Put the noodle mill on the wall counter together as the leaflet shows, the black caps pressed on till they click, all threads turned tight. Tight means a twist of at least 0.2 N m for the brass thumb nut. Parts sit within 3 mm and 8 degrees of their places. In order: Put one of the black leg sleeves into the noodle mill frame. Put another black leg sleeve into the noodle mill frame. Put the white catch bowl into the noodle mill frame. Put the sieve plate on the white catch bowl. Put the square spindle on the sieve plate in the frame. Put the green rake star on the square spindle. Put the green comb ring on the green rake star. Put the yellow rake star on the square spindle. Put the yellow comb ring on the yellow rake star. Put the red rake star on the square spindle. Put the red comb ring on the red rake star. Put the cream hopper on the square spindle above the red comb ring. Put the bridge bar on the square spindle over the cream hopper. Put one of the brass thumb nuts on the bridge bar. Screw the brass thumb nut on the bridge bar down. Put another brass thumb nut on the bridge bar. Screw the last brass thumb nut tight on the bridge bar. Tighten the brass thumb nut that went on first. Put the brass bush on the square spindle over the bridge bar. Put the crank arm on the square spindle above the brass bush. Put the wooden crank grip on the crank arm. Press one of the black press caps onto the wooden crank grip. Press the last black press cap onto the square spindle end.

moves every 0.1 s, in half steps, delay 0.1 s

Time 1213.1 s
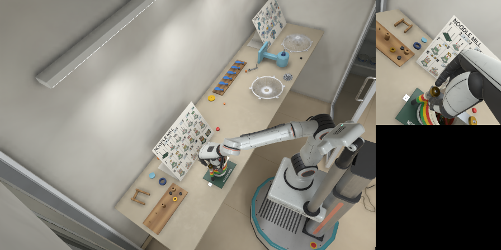C552 R479828428502600499408502540018t521539676i522594678m509561605r486557594l470556584e612756430

R500498503499462504500
R500496503
hold
Ri500498500
Rt501504501i500495500
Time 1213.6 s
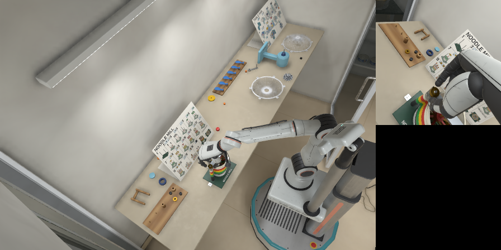C552 R479828428500600499402500519018t521539676i522594678m509562605r486557594l470556584e615756430

R501500501i500495500
Rt500504500i500494500
Rt500499500i500494500
Ri500494500
Rt501509498i501493498m500500499r500500499
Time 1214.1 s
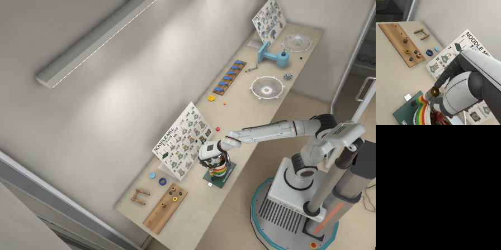C552 R479828428500600499402500519013t521541677i522587679m509562605r486557594l470556584e615756430

Rt501511497m500500497r500501497l501500498
Rt501513497i502492497m500500496r500500496l501500496
Ri501490497m500500495r500500496
Rt500512498i501489497m500500495r500500496l500500496
Rt501513497i502488496m500500496r500500496l500501496
Rt501514497i502487496m500500496r500501496
